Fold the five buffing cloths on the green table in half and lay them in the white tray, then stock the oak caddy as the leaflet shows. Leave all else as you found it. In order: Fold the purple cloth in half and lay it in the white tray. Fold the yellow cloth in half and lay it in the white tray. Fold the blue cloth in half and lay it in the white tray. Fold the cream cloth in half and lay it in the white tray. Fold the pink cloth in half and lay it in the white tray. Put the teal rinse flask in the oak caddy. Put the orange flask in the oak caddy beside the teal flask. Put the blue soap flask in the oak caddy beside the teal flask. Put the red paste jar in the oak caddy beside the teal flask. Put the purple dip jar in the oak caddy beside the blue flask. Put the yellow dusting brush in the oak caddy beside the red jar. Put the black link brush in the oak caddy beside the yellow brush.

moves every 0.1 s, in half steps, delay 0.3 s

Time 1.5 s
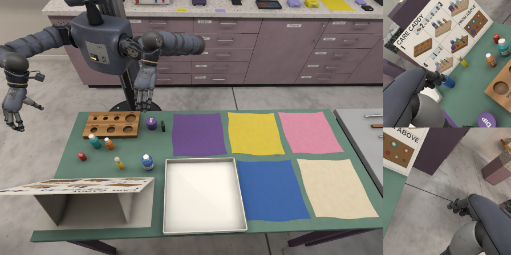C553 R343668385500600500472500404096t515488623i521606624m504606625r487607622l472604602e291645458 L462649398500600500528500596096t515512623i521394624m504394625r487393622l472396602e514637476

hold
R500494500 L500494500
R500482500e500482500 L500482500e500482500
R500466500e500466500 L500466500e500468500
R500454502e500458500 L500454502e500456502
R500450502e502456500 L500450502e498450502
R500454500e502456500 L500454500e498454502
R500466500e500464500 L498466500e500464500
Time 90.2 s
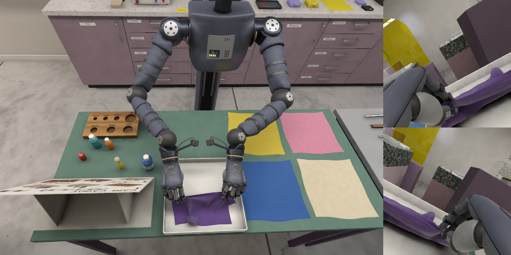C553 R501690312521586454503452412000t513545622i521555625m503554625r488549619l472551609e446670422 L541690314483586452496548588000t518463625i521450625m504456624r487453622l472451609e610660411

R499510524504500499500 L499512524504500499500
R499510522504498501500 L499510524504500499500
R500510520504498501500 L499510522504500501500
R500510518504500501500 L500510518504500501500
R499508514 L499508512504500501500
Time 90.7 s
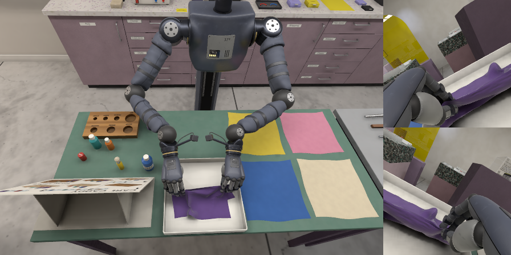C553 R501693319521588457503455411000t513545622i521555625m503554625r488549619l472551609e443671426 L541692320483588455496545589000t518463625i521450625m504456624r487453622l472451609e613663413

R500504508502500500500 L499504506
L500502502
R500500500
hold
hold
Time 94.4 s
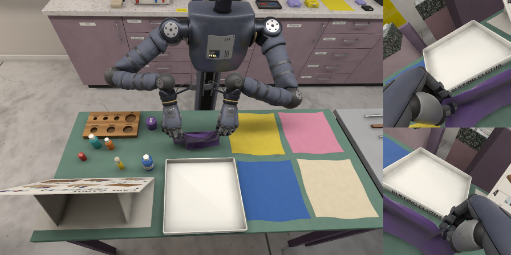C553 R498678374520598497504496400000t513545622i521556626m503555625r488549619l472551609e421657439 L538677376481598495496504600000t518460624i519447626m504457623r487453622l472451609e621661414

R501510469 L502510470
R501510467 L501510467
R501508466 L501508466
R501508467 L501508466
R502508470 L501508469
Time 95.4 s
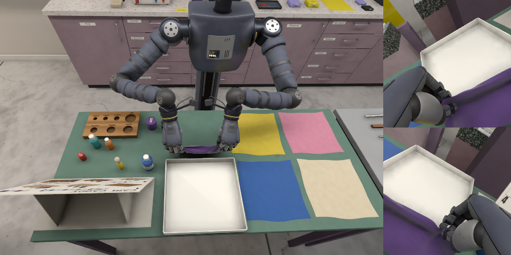C553 R499684360520598498505497400000t513545622i521556626m503555625r488549619l472551609e427661433 L539684361481598495496504600000t518460624i519447626m504457623r487453622l472451609e621661413

R502506474 L500504473
R502504474 L502504472
R502502472 L502504472
R500504471 L502504472
R501504476 L502502474
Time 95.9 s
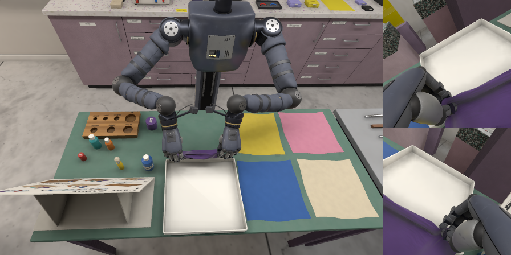C553 R499686352520598498504497400000t513545622i521556626m503555625r488549619l472551609e431662430 L539685354481598496496504600000t518460624i519447626m504457623r487453622l472451609e620660413

R500502480 L500500480
R499500485 L501500486
R502500492 L502502492
R501500496 L501500496
hold
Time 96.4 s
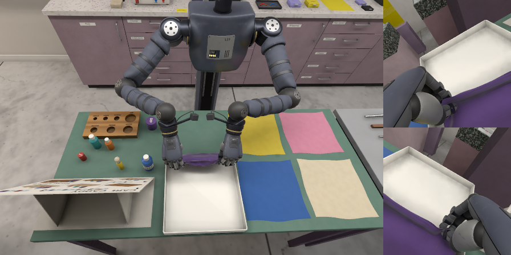C553 R500687345519598498505497400000t513545622i521556626m503555625r488549619l472551609e434662426 L540686346481598496496504600000t518460624i519447626m504457623r487453622l472451609e618659411

hold
hold
hold
hold
R501500496 L501502496
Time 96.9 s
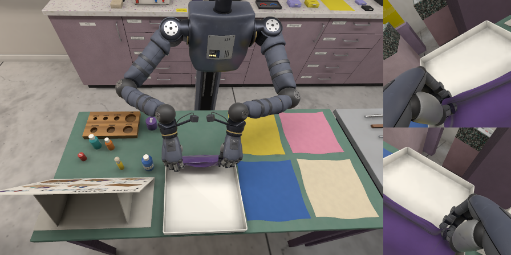C553 R500687343520598498504497400000t513545622i521556626m503555625r488549619l472551609e435662425 L540686345481598495496504600000t518460624i519447626m504457623r487453622l472451609e617659411

R502500492 L500502492
R501502484 L500502484
R501502476 L501502476
R501502469 L502504470
R501504466 L501504467498500500500e492488492
R501506466498500500500 L501504467
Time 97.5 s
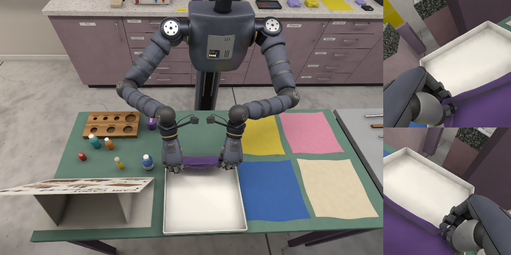C553 R500687341519598498504497400000t513545622i521556626m503555625r488549619l472551609e436662424 L540687342481598495496504600000t518460624i519447626m504457623r487453622l472451609e616659411

R503504468 L501506467
R501504469e514492485 L503506468
R501506469498502502500 L503504468498500500500
R503506468 L501506467
R502508470498500500500 L501508469498500502500
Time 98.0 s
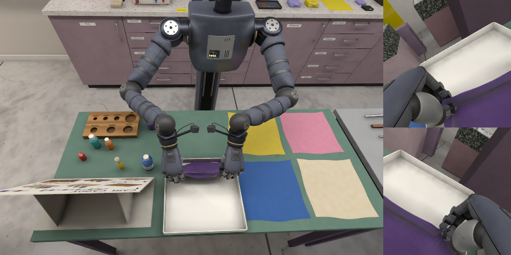C553 R500688332520598497505496400000t513545622i521556626m503555625r488549619l472551609e441662420 L540688333481598495496504600000t518460624i519447626m504457623r487453622l472451609e613656409

R501508469 L500508471498500502500
R500508471498500500500 L502508472496500499500
R502508472496500499500 L502508472
R502510472 L502510472
R502510474498500502500 L502510472498500502500
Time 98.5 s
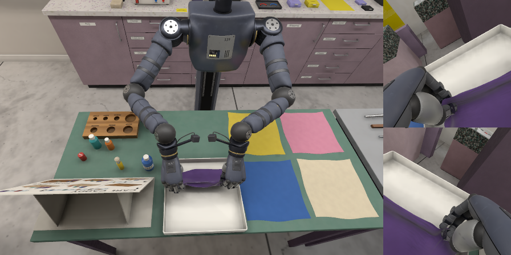C553 R501691323520598496504495400000t513545622i521556626m503555625r488549619l472551609e446661416 L541690325481598494496506600000t518460624i519447626m504457623r487453622l472451609e609655408

R502510474498500502500 L502510474496500501500
R500510473496500499500 L501510476
R501510476496500499500 L501510476
R501510478 L501510478496500499500
R500510480 L501510478
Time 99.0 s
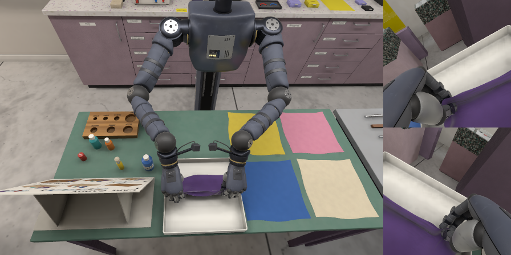C553 R501693315520598494505493400000t513545622i521556626m503555625r488549619l472551609e451661412 L541693317481598491496508600000t518460624i519447626m504457623r487453622l472451609e604653407

R500510480498502502500 L500510480
R500510480 L502510482
R501510484498500500500 L501510484498500500500e486488497
R501508488 L501508486e489486495
R502506492498500500500 L500504490498498500500e493488496
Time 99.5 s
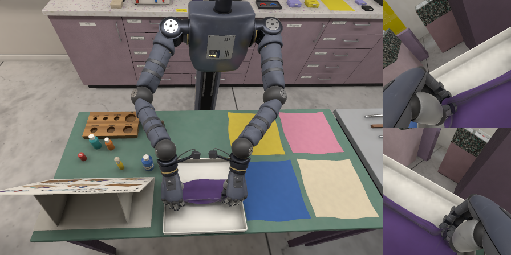C553 R501696309519598492504491400000t513545622i521556626m503555625r488549619l472551609e456660410 L541696311481598490496510599000t518460624i519447626m504457623r487453622l472451609e598652406

R501504494 Le497492497
L500500498
hold
hold
hold
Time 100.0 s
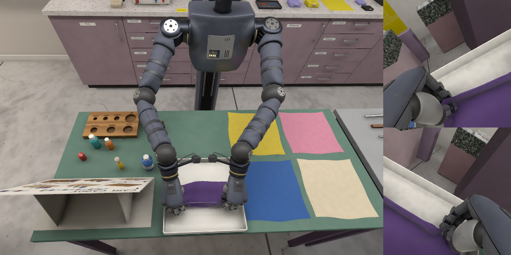C553 R501698306520598491504490401000t513545622i521556626m503555625r488549619l472551609e459660408 L541698308482598489496511599000t518460624i519447626m504457623r487453622l472451609e595649405

R498500498t506527485i499480491m502490495r500501501l500501500 L500500498t499483494i501514495m501500500r500499500l500499500
R499500496498500500500t504513494i499489496m502496498r500505501l500505500 L501500496t498490496i501507497m500495501r500496500l500496500
R501498496t502495501i500500499m501503500r499510502l500507500 L501500494498500502500t497502499i501496499m500488501r500490500l499487501e501490496
R501500496t502490502i501503499m501504500l500506500 L501500494t496501500i500497499m499489502r500492500l500494500e503488497
R501498494t503484503i501508500m500508500r500510501l500506500 L501498496498500500500t496510500i500488499m500484501r500488500l500491500e501490496
R501498494498500500500t502488502i501506500m500505500r500504500l500506500 L499498496t498506501i500494500m500492501r500495500l501496499e497492497
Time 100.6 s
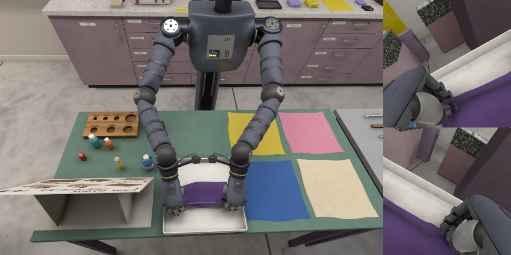C553 R501698305520598490504489401000t513545622i520556626m504555625r488552620l472553609e459660408 L541698307482598488496511599000t519460624i521447626m504455623r487451622l472449609e594648405

R501498496t500491500i500507500m500507500r500507500l499510500 L501498494t499509500i500491500m500490500r500491500l500494500e495490497
R499500496498500500500t499497500i500503500m500503500r500504500l500507500 L499500496t500504500i500498500m500496500r500496500l501494500e494492499
R501498496t499495500i500506500m500506500r500507500l500508500 L499498496498500500500t500507500i500494500m500493500r500492500l500491500e498490500
R501498496 L501498496t500503500i500497500m500497500r500496500l500494500e498492498
R501498494498500502500t500495500i500506500m500506500r500506500l500506500 L503498495498500500500t500507500i500494500m500494500r500493500l500493500e498492500
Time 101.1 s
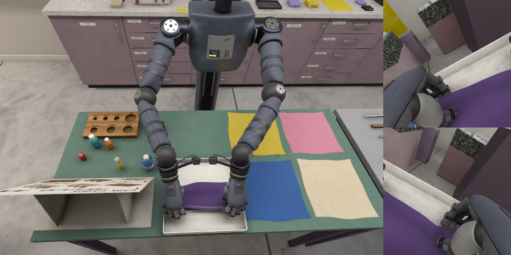C553 R501698304520597489504488401020t515529624i521564625m504564625r487564621l472565609e460659408 L542698306482597487496512599018t515469624i521436625m504437625r487437622l472437609e594645404

R501500494i500503500m500503500r500503500l500503500 L501500496t500503500i500497500m500497500r500497500l500497500e496494499
R501498496498500500500t500494500i500505500m500505500r500505500l500505500 L499498496t500507500i500494500m500494500r500494500l500494500
R499500496 L499500496498500500500
R498500498
hold
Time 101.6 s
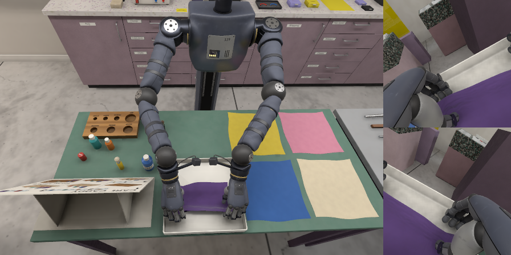C553 R502698303520597488504487401033t515523624i521571625m504571625r487571621l472573609e461659407 L542697304482597486496514599032t515476624i521430625m504430625r487429622l472427610e593643403

hold
hold
hold
L500500502498500500500
L502500502496500501500
L501502504492500500500
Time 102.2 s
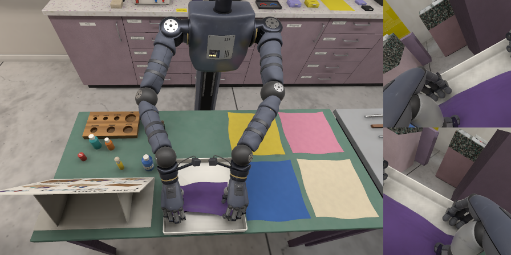C553 R502698302520597487504486401040t514519624i521574625m504574625r487575621l472576609e461659407 L541697304482597485496515599040t515481624i521426625m504426625r487425622l472423610e592643403

L501502504490500500500
L501504504490500500500
L501504506490500500500
L501502504492500500500
L499500504494500501500
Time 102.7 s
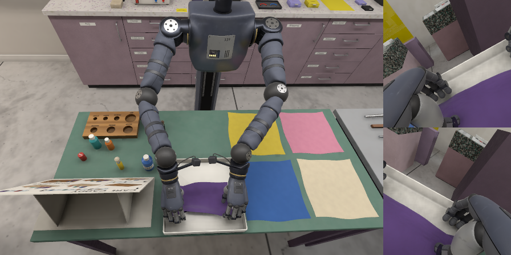C553 R502698302520597487504486401040t514519624i521574625m504574625r487575621l472576609e461659407 L542698304482596479496521598040t515481624i521426625m504426625r487425622l472423610e596645403

hold
hold
hold
L500502500
L502504500
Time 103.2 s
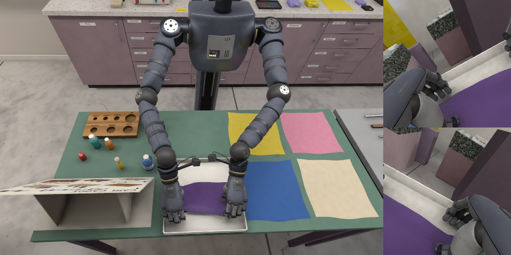C553 R501698302520597487504486401040t514519624i521574625m504574625r487575621l472576609e461659407 L542698305482595473496527596040t515481624i521426625m504426625r487425622l472423610e600647404

hold
L500504502
L499504504t500501500
L499504506
L498502508
L498502510t500503501
L498502510
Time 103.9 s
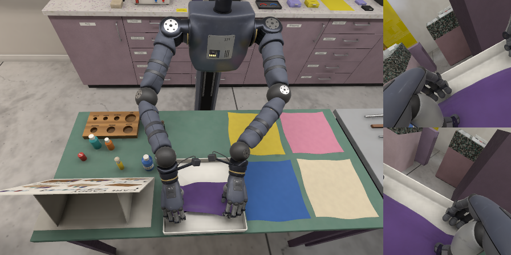C553 R501698302520597487504486401040t514519624i521574625m504574625r487575621l472576609e461659407 L542698305482595473496526596038t515479624i521426625m504426625r487425622l472423610e600647404

L498502510
L498502508t500504500
hold
Lt500505500
hold
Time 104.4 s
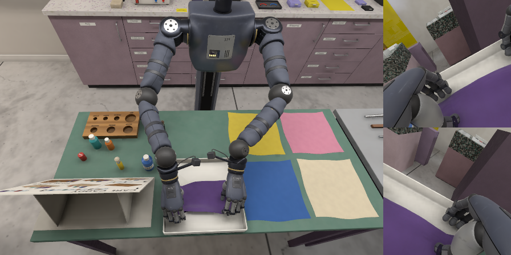C553 R502698302520597487504486401040t514519624i521574625m504574625r487575621l472576609e461659407 L541698308482595473496526596038t515479624i521426625m504426625r487425622l472423610e602648404

Lt499505501i500499500m500499500r500499500l500499500
L500496500500504500500t499505501
L500490500500508500500t499507501i500497500m500497500r500498500l500497500
L502486502500512500500t499506500i500498500r500498500
L503482503500514500500t500503499i500497500m500497500r500497500l500497500
L505486505500518500500t500499499e525484499
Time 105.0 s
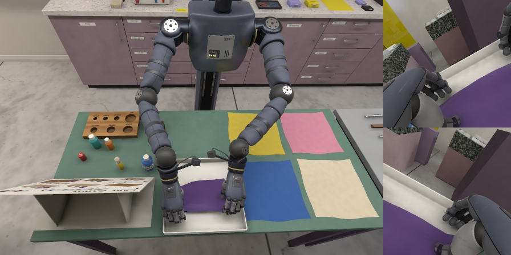C553 R501698302520597487504486401040t514519624i521574625m504574625r487575621l472576609e461659407 L541698308481595474498526597043t515483625i521425625m504425625r487424622l472423610e603648404

L503492507500520500500t501500500i500497500m500497500r500496500l500497500
L505496507500520500500
L503498507502522500500t500502500i500496500m500496500r500496500l501496500
L503500507502524498500
L504498509502524498500t500503500i500497500m500497500r500497500l500497500
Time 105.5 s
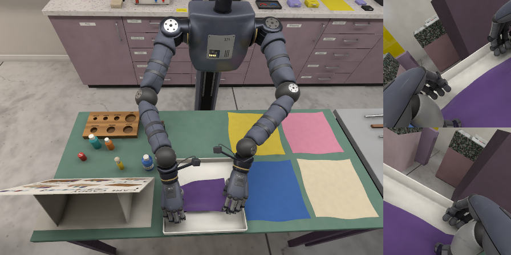C553 R501698302520597487504486401040t514519624i521574625m504574625r487575621l472576609e461659407 L542695310478595477513526596051t515487624i521421625m504421625r487420622l472418610e608645404

L504498511502524498500i500498500
L504498509502524500500t500502500i500498500m500498500
L504498509502524500500
L504500511502524500500
L505504513502524500500
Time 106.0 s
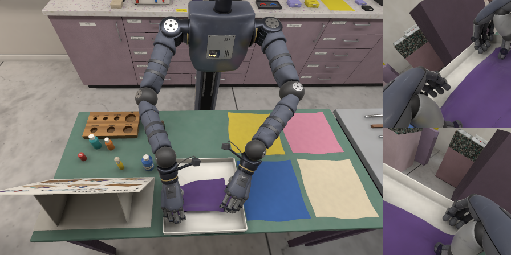C553 R501698302520597487504486401040t514519624i521574625m504574625r487575621l472576609e461659407 L542695312475595485534524591058t515490624i521417625m504417625r487416622l472414610e612643404

L507506514500522500500
L508508512500518500500
L506508510500514500500
hold
hold
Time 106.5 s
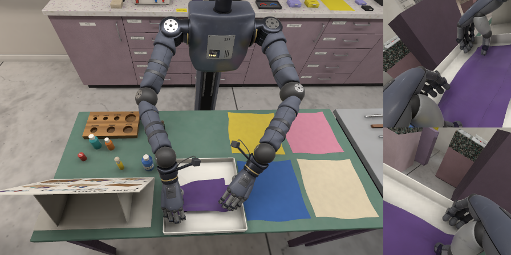C553 R502698302520597487504486401040t514519624i521574625m504574625r487575621l472576609e461659407 L544695316472595491553523582060t515490624i521416625m504416625r487416622l472414610e614646405

hold
L502504500
L502510502
L500512502
L500510502
hold
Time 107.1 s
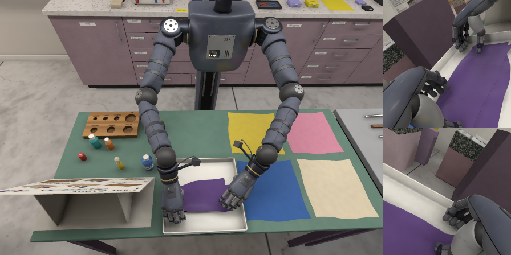C553 R501698302520597487504486401040t514519624i521574625m504574625r487575621l472576609e461659407 L544697317471595493557523579060t515490624i521416625m504416625r487416622l472414610e614647406

hold
L500506500t500501500
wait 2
L499506506
L499506514t500502500
L499504516
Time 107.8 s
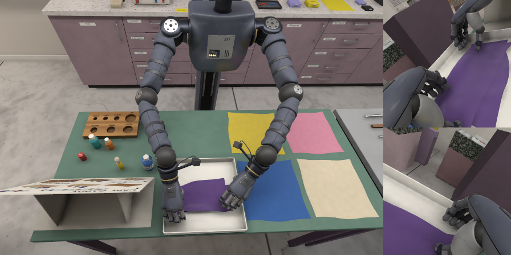C553 R502698302520597487504486401040t514519624i521574625m504574625r487575621l472576609e461659407 L544698317471596493557523579059t515490624i521416625m504416625r487416622l472414610e614648406

L499504516e518494502
L499504516
L499504516t501503501
hold
L499506504
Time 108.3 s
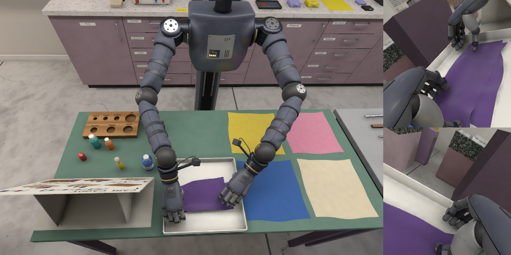C553 R502698302520597487504486401040t514519624i521574625m504574625r487575621l472576609e461659407 L544698320471596493557523579059t515489624i521416625m504416625r487416622l472414610e617647407

L500506502t500504500
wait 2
R500496500 L502502502
R500492500 L502498500
R500484500 L500490500
R500478500 L500480500
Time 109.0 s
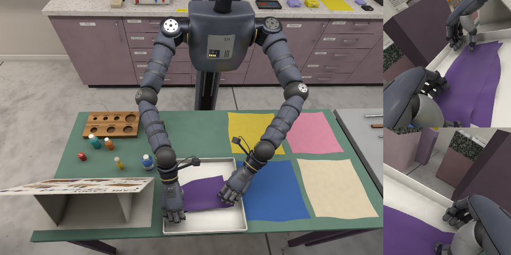C553 R501698302520597487504486401040t514519624i521574625m504574625r487575621l472576609e461659407 L543698322471596493557523579060t515490625i521416625m504416625r487416622l472414610e619647407

R500474500 L500472500t500499499
R502474502i500501500m500501500r500501500l500502500 L500472500t500499500i500501500r500502500l500503500
R503474505 L502474502500496500500t500493500i500503500m500502500l500504500
R502476509t501497500i500503500m500503500r500503500l501503500 L504474501502488498500t500499500i500499500m500499500r500498500l500498500
R502478517500502500500 L504474501504480499500
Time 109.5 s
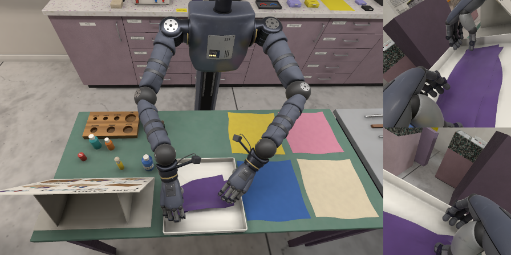C553 R501693302520597487504486401040t514519624i521574625m504574625r487575621l472576609e460657406 L544694322471595493557523579062t515493624i521416625m504416625r487416622l472414610e620645407

R503480523t500496500i500504500m500504500r500504500l500503500 L507474504504474499500t500503500i500497500m500498500r500497500l501496499
R506480530502502500500t500496500i500504500m500504500r500504500l500504500 L509476504504470499500t500502500i500498500
R509480535502502500500e477500509 L509476504506466499500t500502500i500498500m500498500r500498500l500498499
R508482537502504500500t500495500i500505500m500505500r500505500l500505500e475500511 L513480505509464498500t500502500l500499500
R509484541i500503500m500503500r500503500l500503500 L513480505507464497500t500503500i500498500m500498500r500498500l500498500e501478496
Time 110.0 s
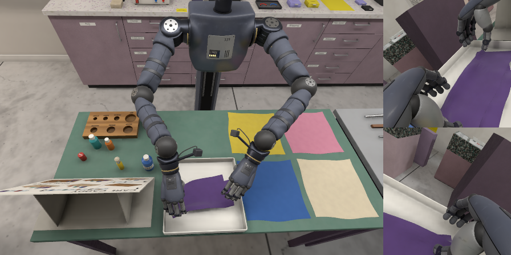C553 R502686306520597487503486401048t515516624i521578625m504578625r487579621l473580609e457657408 L545687322474596491543520588062t515491624i521415625m504415625r487414622l473413609e623639406

R509486543504502499500t500494500i500506500m500506500r500506500l500505500 L513482505507466497500t500502500
R511488543504502499500t500497500i500503500m500503500r500503500l500503500 L515482505507468497500t500502500i500498500m500498500r500498500l500499500
R513490544t500495500i500505500m500505500r500505500l501502500 L517486506506476499500l500499500
R513492544502502500500l500502499 L517490506504484499500t500502500i500498500m500498500r500498500l500498499
R513492542504502501500t500495500i500504500m500504500r500504500l500504499 L521494509504492499500
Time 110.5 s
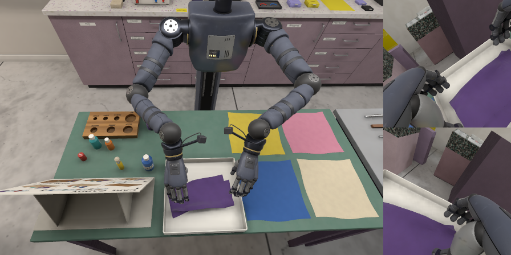C553 R505682317519597488500488401061t515509624i521585625m504585625r487585621l472588609e451658411 L549681323479597489512514598067t515494624i521412625m504412625r487412622l473410609e624634405

R518494541i500503500m500503500r500503500 L522494513504498499500t500503500i500497500m500497500r500497500l500497499
R524496540t500496500i500503500m500503500r500503500l500505498 L524494520t500502500i500498500
R532496542502500500500t500496500i500504500m500504500r500504500l500505498 L529494527502500498500t500503500i500497500m500497500r500497500l499495498
R537496545504500499500 L536496532504500499500
R541496546t500497500i500503500m500504500r500503500l499505498 L541496538t500503500i500497500m500497500r500497500l500497499
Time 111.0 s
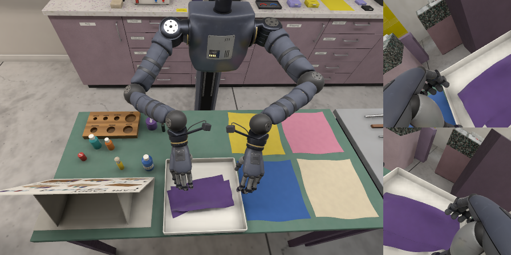C553 R509680329519598490498490401072t515503625i521590625m504590625r487591621l473591609e447660414 L554679326481598490501510599073t515497624i521409625m504409625r487409622l473409609e627633406

R545496547504500501500r500502500 L544498544e555492528
R549496548t500498500i499503500m500503500r500503500l499504498 L545498549504500501500t500503500i500497500m500497500r500497500l499495498
R551496548504500501500t500498500 L546496551
R553496548t500498500i500502500m500502500r500502500l499504498e525504489 L547498555504502499500t500503500i500498500m500498500r500498500l500498499
R555496547i500501500e527502488 L549498556
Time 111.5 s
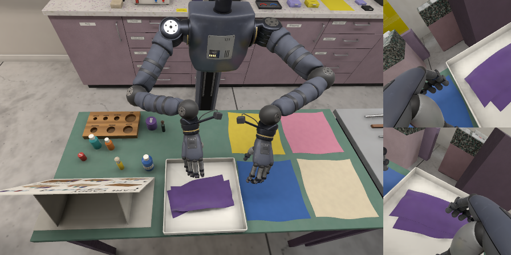C553 R520679342519598492498492400082t515498625i522595625m504595625r487595622l473594607e449663415 L565678336481598492501508600080t515501624i521406625m504406625r487405622l473405607e639631412

R555496547504498499500t500498500i500502500m500502500r500502500l499505498 L551498556t500502500i500498500m500498500r500498500l500498499
R553498546i500501500 L549498558504500501500
R551498546502500500500i500501500r500502500l500504498 L547498557t500501500i500498500m500498500r501498500
R549500548 L543498556
R547500547502500500500 L541500554r500499500
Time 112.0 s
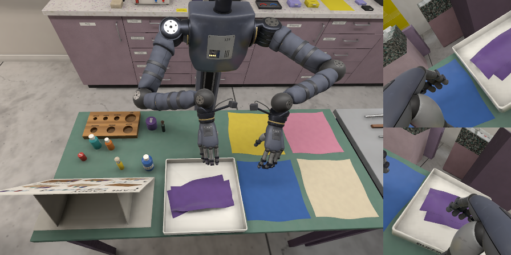C553 R535678355520598495499495400088t515495624i521598625m504598625r487598622l472596606e456665412 L579677352481598495502506600087t515504624i521402625m504403625r487402622l472403606e655630423

R544498544 L538500549e536488549
R538498543 L537500547
R535502545 L533502546502500500500
R535506545 L531506546
R535510547 L531510546
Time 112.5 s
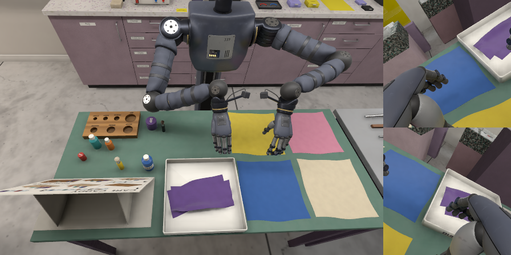C553 R547677367519598496498496400089t515495624i521599625m504599625r487600622l473597606e467667410 L590677367481598495502505600089t515505624i521401625m503401625r487401622l472402606e667629437

R535514547e529508500 L533514546
R535518547e520494492 L533518546
R533518546e514480485 L531520546
R529520543e514478485 L527522545
R526522539e515482487 L524524540
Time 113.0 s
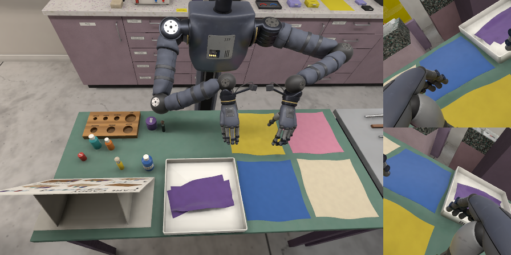C553 R557680380519598496498496400089t515495624i521599625m504599625r487600622l473597606e475670410 L599680379481598496501504600089t515505624i521401625m503401625r487401622l472402606e674628452

R523524536e515488489 L521524535
R520524531e515498497 L516524530
R515522524e514508503 L511522525
R510522519 L508520520
R507522516 L505522515
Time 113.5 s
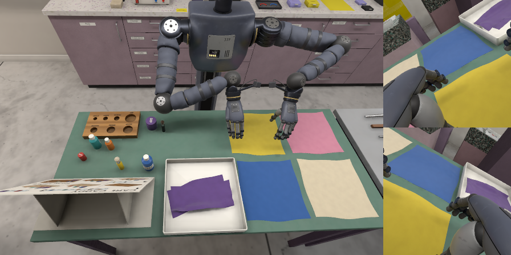C553 R565686391519598496498496400089t515495624i521599625m504599625r487600622l473597606e479666407 L606686390481598496501504600089t515505624i521401625m503401625r487401622l472402606e679628466

R505520515 L505522513
R505522513 L503524513
R506522511 L504524511
R504524509 L502524509
R503524507 L501522506
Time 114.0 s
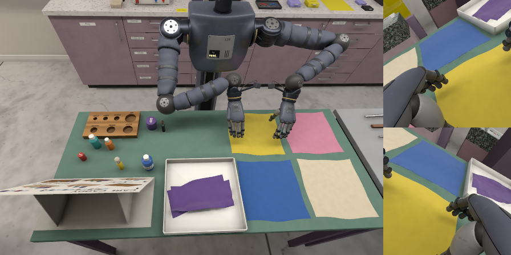C553 R567692396519598496498496400089t515495624i521599625m504599625r487600622l473597606e482669408 L608691395481598496502504600089t515505624i521401625m503401625r487401622l472402606e680628471

R501522504 L501522506
R502520502 L499520504
R502514502 L500514502
R500508502 L500508500
hold
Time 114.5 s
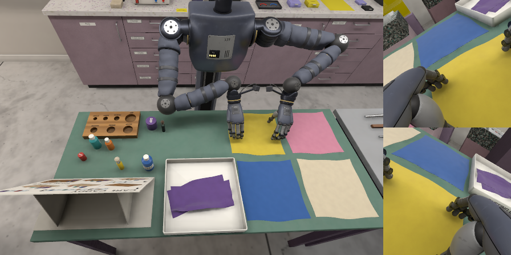C553 R568698398519598496498496400089t515495624i521599625m504599625r487600622l473597606e482672411 L609699397481598496501504600089t515505624i521401625m503401625r487401622l472402606e680629472

hold
R500500500
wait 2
R500504500 L500504500
R500506500 L500506500
R500506500 L500508500
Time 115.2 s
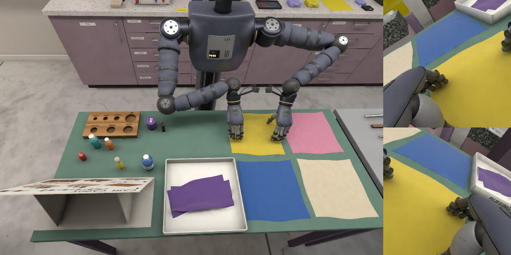C553 R568700398519598496498496400089t515495624i521599625m504599625r487600622l473597606e482673411 L609700397481598496501504600089t515505624i521401625m503401625r487401622l472402606e680630471

R500506500 L500506500
hold
Rt501500500
hold
Lt501501500
